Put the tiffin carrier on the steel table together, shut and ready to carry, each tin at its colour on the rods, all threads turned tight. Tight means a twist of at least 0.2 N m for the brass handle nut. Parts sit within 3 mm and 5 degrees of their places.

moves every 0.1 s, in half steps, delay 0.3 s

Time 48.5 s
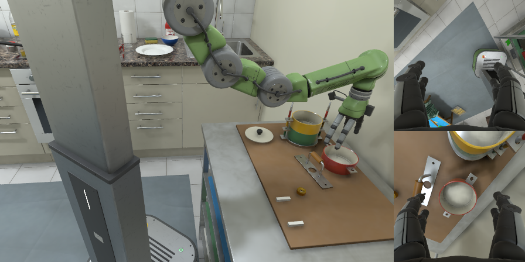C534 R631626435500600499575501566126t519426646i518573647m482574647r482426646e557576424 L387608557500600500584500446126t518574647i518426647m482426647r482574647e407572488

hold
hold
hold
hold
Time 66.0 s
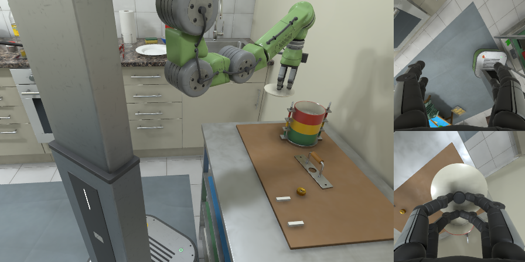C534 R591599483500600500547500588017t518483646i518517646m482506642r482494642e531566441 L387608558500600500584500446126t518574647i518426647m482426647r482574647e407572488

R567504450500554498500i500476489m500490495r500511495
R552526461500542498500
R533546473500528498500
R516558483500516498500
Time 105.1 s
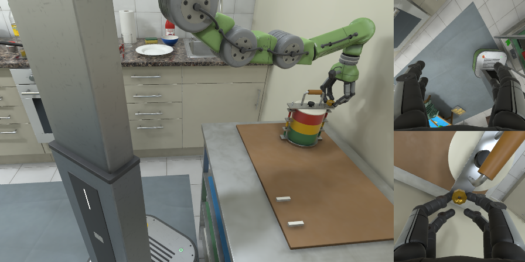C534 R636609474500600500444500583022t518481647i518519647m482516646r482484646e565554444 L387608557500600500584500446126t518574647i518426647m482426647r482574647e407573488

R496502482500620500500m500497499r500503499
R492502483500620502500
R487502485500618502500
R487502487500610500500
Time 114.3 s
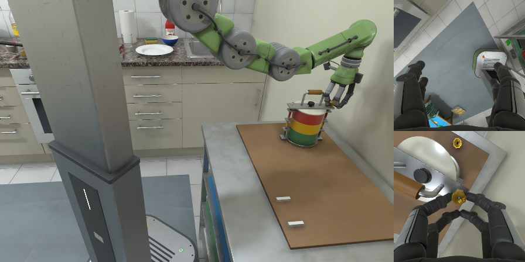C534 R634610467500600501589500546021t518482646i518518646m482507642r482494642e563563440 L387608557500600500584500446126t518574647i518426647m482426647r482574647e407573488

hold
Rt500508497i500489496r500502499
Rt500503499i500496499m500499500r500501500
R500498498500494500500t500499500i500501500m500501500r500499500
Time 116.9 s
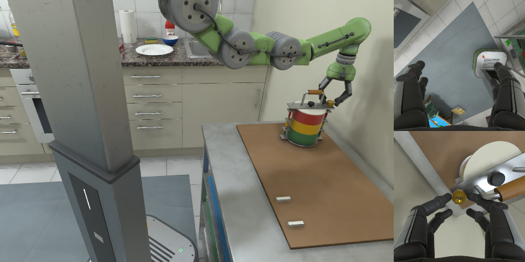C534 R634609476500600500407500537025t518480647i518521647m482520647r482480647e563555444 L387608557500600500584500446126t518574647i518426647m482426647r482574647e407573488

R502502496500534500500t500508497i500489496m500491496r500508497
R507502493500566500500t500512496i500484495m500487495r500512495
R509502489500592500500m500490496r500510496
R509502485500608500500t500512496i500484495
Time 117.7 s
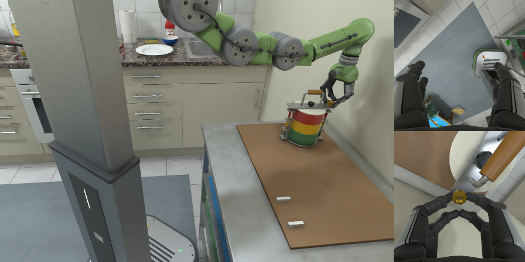C534 R636610473500600500458500591021t518482646i518519646m482506642r482493642e565556443 L387608557500600500584500446126t518574647i518426647m482426647r482574647e407573488

R494502483500618500500
R489502485500614500500
R489502487500602500500
R489502491500584500500
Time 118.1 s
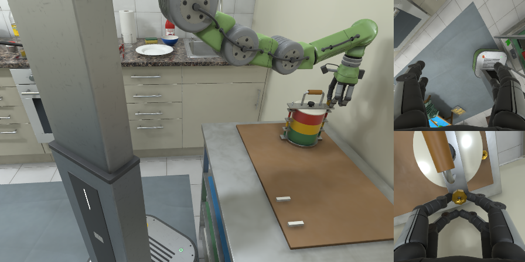C534 R636610469500600500540500591021t518482647i518519646m482506642r482493642e565560441 L387608557500600500584500446126t518574647i518426647m482426647r482574647e407573488

R492502495500550500500
hold
hold
hold
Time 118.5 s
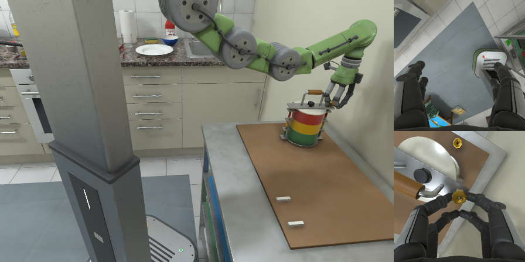C534 R634610467500600500587500550021t518482647i518519646m482506642r482493642e563563440 L387608557500600500584500446126t518574647i518426647m482426647r482574647e407573488

R500500498t500506498i500492498m500498500r500502500
R500498500500492500500t500501500i500499500m500499500r500501500
R506498503500450500500t500499500i500501500m500501500r500499500
R511500509500406500500t500498500i500501500m500502500r500498500
R511502513500386498500t500498500i500502500m500503500r500497500
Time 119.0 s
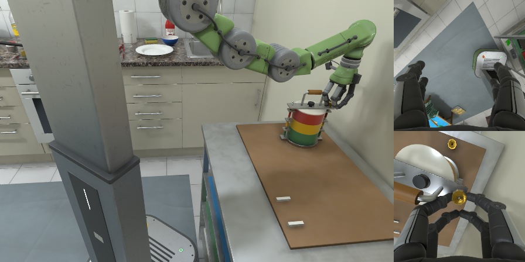C534 R634610467500600501590500543022t518481647i518519647m482506643r482493643e563563440 L387608557500600500584500446126t518574647i518426647m482426647r482574647e407573488

R507500515500382498500t500498500i500503500m500503500r500497500
R503500516500380500500t500496499i500505500m500511502r500491502
R501500516500380500500i500504500m500512503r500489503
R497500516502382498500t500499500i500501500m500512503r500489503
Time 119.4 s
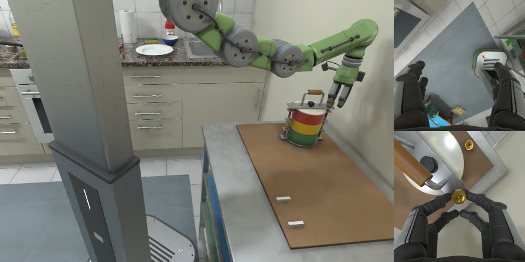C534 R636610469500600500544500590027t518478647i518521647m482508643r482490643e565559442 L387608557500600500584500446126t518574647i518426647m482426647r482574647e407573488

R493502513502390498500
R493502507500430500500m500504501r500496501
R496500502500474500500
R498500500500496500500m500502501
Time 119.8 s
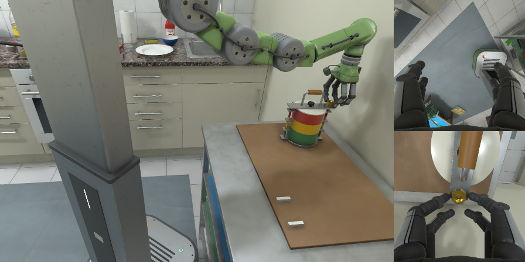C534 R636609473500600501460499591033t518475647i518525647m482520646r482479646e565556443 L387608557500600500584500446126t518574647i518426647m482426647r482574647e407573488

hold
Rm500501500r500499500
Rt501504500i500497500m500497500r500502501
Rt501506500i500495500m500494500r500504501
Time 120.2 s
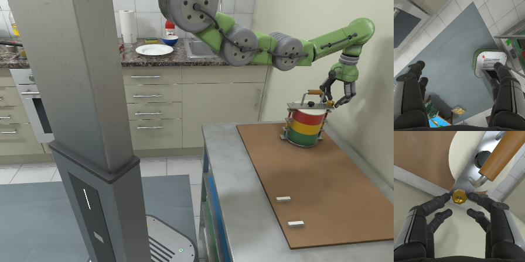C534 R636609474500600500441500581032t518476647i518524647m482523646r482477646e565556444 L387608557500600500584500446126t518574647i518426647m482426647r482574647e407573488

Rt500506500i500495500r500505500
R498500498500502500500t500506500i500495500m500494500r500506500
Rt500502499i500498499m500498499r500502499
Rt500506498i500493498m500494498r500507498
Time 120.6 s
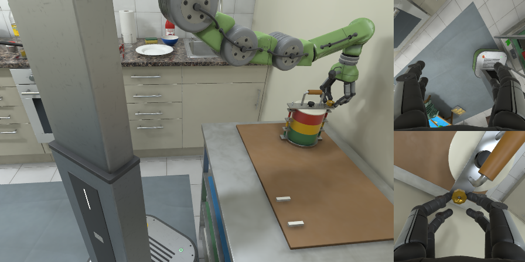C534 R636609474500600500441500581025t519480647i518521647m482520647r482479647e565556444 L387608557500600500584500446126t518574647i518426647m482426647r482574647e407573488

R500502498500510500500t500509496i500487495m500489496r500511496
R503502492500550500500t500512496i500484494m500487495r500514495
R503502486500592500500t500511496r500510496
R502502482500614500500t500512495i500484494r500506497
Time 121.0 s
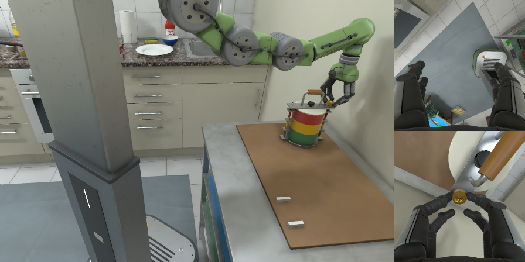C534 R636609474500600500443500582022t518482647i518520647m482515646r482485646e565556444 L387608557500600500584500446126t518574647i518426647m482426647r482574647e407573488

R498500482500618500500r500504498
R494500481500620500500
R492500483500620500500
R489500485500620500500
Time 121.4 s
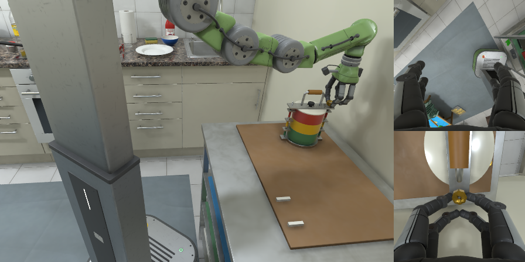C534 R636610471500600500505500600020t518482647i518519646m482507643r482494643e565557443 L387608557500600500584500446126t518574647i518426647m482426647r482574647e407573488

R487500489500610500500
R491500493500570500500
hold
R500500500500504500500
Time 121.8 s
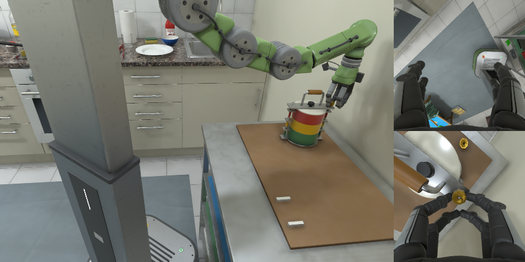C534 R634610467500600500585500553020t518482647i518518646m482507643r482494643e563563440 L387608557500600500584500446126t518574647i518426647m482426647r482574647e407573488

R500500500
Rt500510497i500488496m500497499r500503499
Rt500503499i500496499m500499500r500501500
R500498500500494500500t500499500i500501500m500501500r500499500
R504498502500466500500t500499500m500501500r500499500
R508500505500434500500t500499500i500502500m500502500r500498500
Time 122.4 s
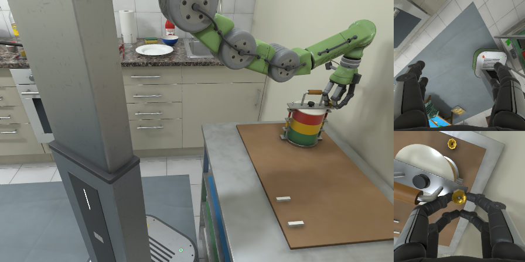C534 R634610467500600500590500543020t518482647i518518646m482507643r482494643e563563440 L387608557500600500584500446126t518574647i518426647m482426647r482574647e407573488

R509500509500408500500t500498500i500503500m500503500r500497500
R509500513500392500500t500495499i500506500m500508501r500492501
R507500515502384498500m500511502r500488502
R501502514502384500500i500502500m500511503r500488503
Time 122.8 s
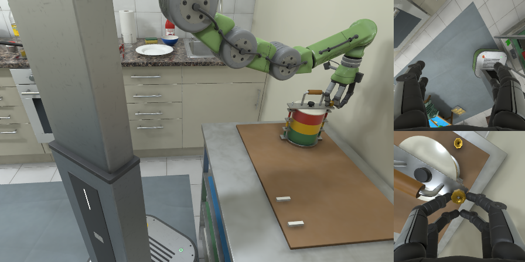C534 R635609468500600500577500563025t518479647i518520646m482508643r482492643e564561441 L387608557500600500584500446126t518574647i518426647m482426647r482574647e407573488

R497502516500384500500t500501500m500509502
R497500516500384498500i500499500m500506502r500495502
R491502515500384498500r500497501
R489500513500386498500
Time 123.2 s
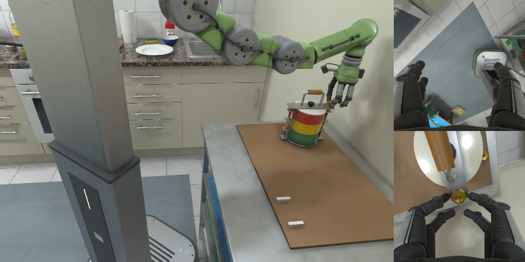C534 R636609472500600500496500600034t518474646i518525646m482519645r482480645e566556443 L387608557500600500584500446126t518574647i518426647m482426647r482574647e407573488

R487500509500398500500
R488502505500416500500
R492500501500450500500
R496502500500482500500
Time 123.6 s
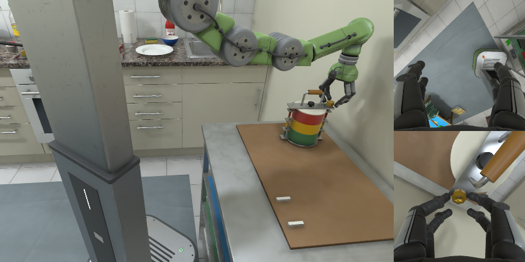C534 R635609475500600500423500564032t518476646i518524646m482523647r482477647e564556444 L387608557500600500584500446126t518574647i518426647m482426647r482574647e407573488

hold
hold
Rt500503500i500498500m500497500r500503500
R498500498500502500500t500505500i500495500m500495500r500505500
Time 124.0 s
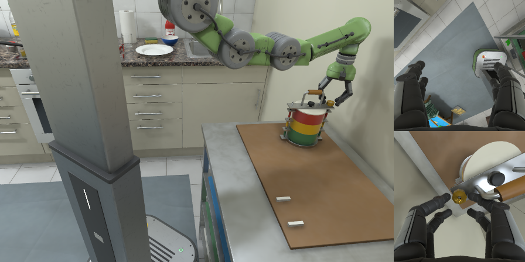C534 R634609476500600500407500537032t518476646i518524646m482523647r482477647e563556444 L387608557500600500584500446126t518574647i518426647m482426647r482574647e407573488

Rm500495500
Rt500505500i500495500m500495500r500505500
R498500498500502500500t501500500i500495500m500495500r500505500
R500500498500508500500t500503499i500496499m500496499r500504499e502490500
R502502496500534500500t500507498i500491497m500492497r500508497e506492499
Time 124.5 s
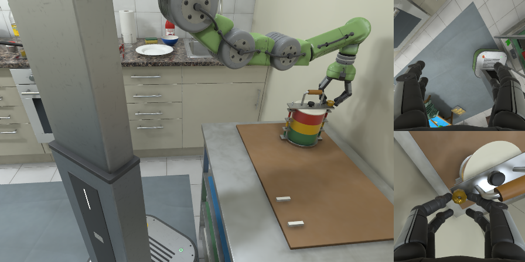C534 R634609476500600500407500538024t518480647i518521647m482519647r482481647e563556444 L387608557500600500584500446126t518574647i518426647m482426647r482574647e407573488

R507502493502566500500t500511495i500486494m500488494r500512494
R509502489500592500500t500511496
R509502485500608500500t500512496i500485495m500492497r500508497
R508502483500616500500r500504499
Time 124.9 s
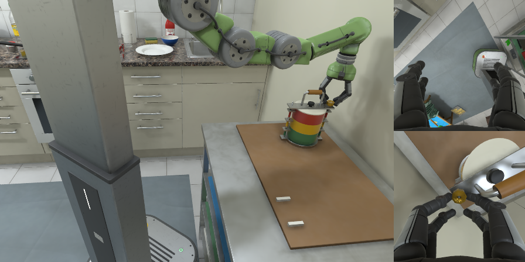C534 R634609475500600500415500553022t518481647i518519646m482512645r482488645e564555444 L387608557500600500584500446126t518574647i518426647m482426647r482574647e407573488

R504500482500616500500
R500500482500616500500
R496502482500616500500
R492502483500616500500
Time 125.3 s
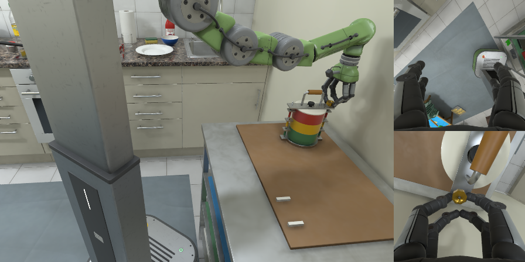C534 R636610472500600500478500598021t518482646i518519646m482506642r482493642e565556443 L387608557500600500584500446126t518574647i518426647m482426647r482574647e407573488

R489502485500614500500
R489502489500602500500
R489502491500584500500
R492502495500550502500
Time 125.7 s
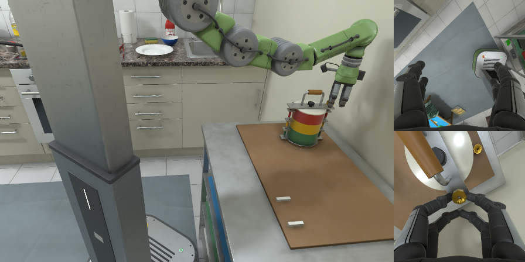C534 R635610469500600500559500581021t518482646i518519646m482506643r482493642e564561441 L387608557500600500584500446126t518574647i518426647m482426647r482574647e407573488

hold
R500502500500502500500
hold
Rt500509497i500489496m500497499r500503499
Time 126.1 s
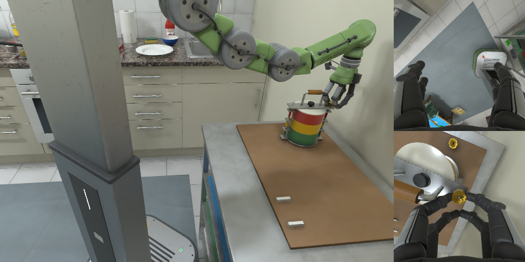C534 R634610467500600500590500543021t518482647i518518646m482506643r482493642e563563440 L387608557500600500584500446126t518574647i518426647m482426647r482574647e407573488

R500500500t500503499i500496499m500499500r500501500
R500500500500494500500t500499500i500501500m500501500r500499500
R504500502500466500500t500499500i500501500m500501500r500499500
R508500505500434500500t500499500i500502500m500502500r500498500
R509500509502406498500t500498500i500503500m500503500r500497500
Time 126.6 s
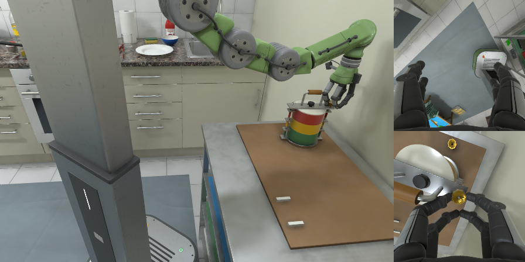C534 R634609467500600500590500544022t518480647i518519647m482507643r482493643e563562440 L387608557500600500584500446126t518574647i518426647m482426647r482574647e407573488

R509500511502392498500t500495500i500505500m500508501r500492501
R505500514500386498500t500495499m500512502r500489502
R503500516500384500500t500497500i500502500m500512503r500489503
R499500516500382500500t500501500r500491503
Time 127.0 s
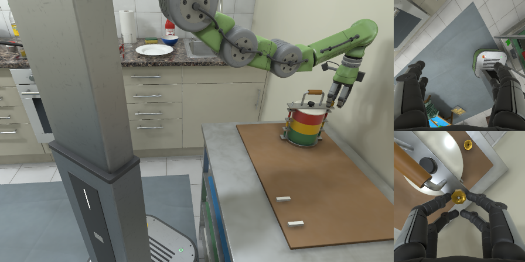C534 R636609469500600501556499583027t518478647i518521647m482509643r482490643e564560441 L387608557500600500584500446126t518574647i518426647m482426647r482574647e407573488

R497500516500384498500m500505502
R491502515500384498500m500503501
R489500513500386500500
R487500509500396500500r500499500
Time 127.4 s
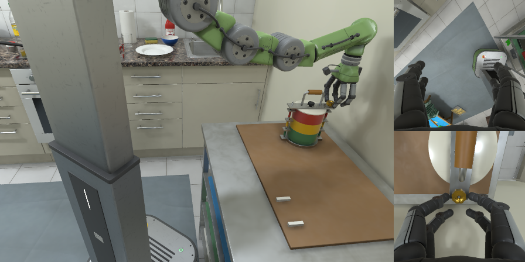C534 R636609473500600500464500593033t518476647i518524647m482522646r482478646e565556443 L387608557500600500584500446126t518574647i518426647m482426647r482574647e407573488

R488500505500416500500
R492502501500452500500
R496502500500482500500
hold
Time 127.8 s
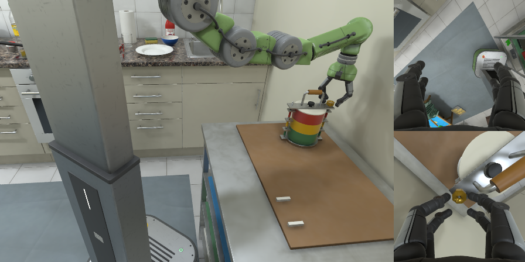C534 R634609475500600500410500544032t518476647i518524647m482523647r482477647e564555444 L387608557500600500584500446126t518574647i518426647m482426647r482574647e407573488

hold
Rt500504500i500497500m500497500r500503500
R498500498502502500500t500506500i500495500m500495500r500505500
Rt500506500i500495500r500505500
R498500498500502500500t500506500i500495500m500495500r500505500
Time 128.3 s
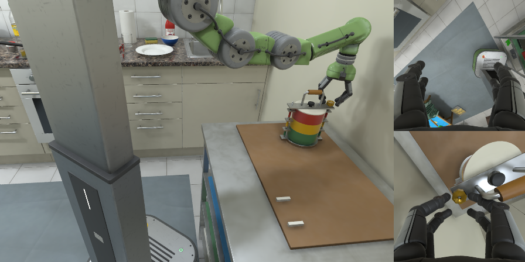C534 R634609476500600500407500537032t518476647i518524647m482523647r482476647e563555445 L387608557500600500584500446126t518574647i518426647m482426647r482574647e407573488

Rt500502500i500499500m500498500r500502500
R498502498500508500500t500505498i500493498m500495498r500505498
R502502496500534500500t500509496i500487495m500490496r500510496
R507502493500566500500t500512495i500484494m500487495r500513495
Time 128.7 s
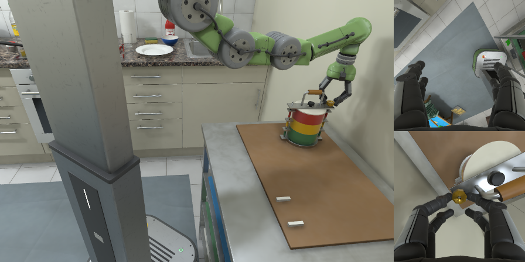C534 R634609476500600501407500538023t518481647i518521647m482519647r482481647e563555444 L387608557500600500584500446126t518574647i518426647m482426647r482574647e407573488

R509502489500592500500
R509500487500608500500t501512496i500484495m500494498r500506498
R505500484500616500500
R504500482500616500500
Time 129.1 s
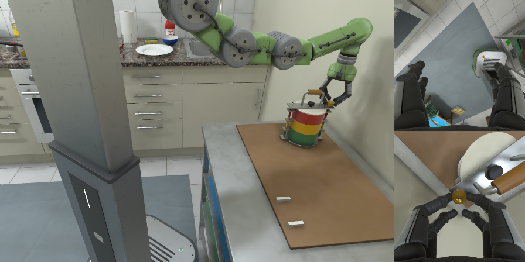C534 R635610475500600500425500566021t518482647i518519646m482508643r482492643e565555444 L387608557500600500584500446126t518574647i518426647m482426647r482574647e407573488

R500502482500616500500
R496502482500616500500
R492500483500616500500
R489502485500614500500
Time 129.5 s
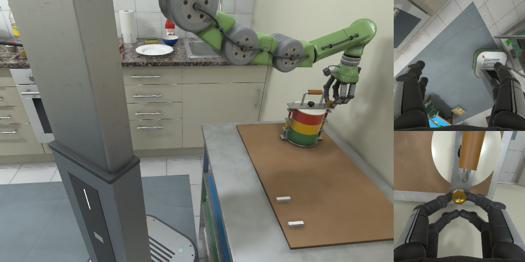C534 R636609471500600500499500600021t519482647i518519647m482507642r482493643e565557442 L387608557500600500584500446126t518574647i518426647m482426647r482574647e407573488

R487502489500602502500
R489500491500584502500
R492502495500550500500
hold
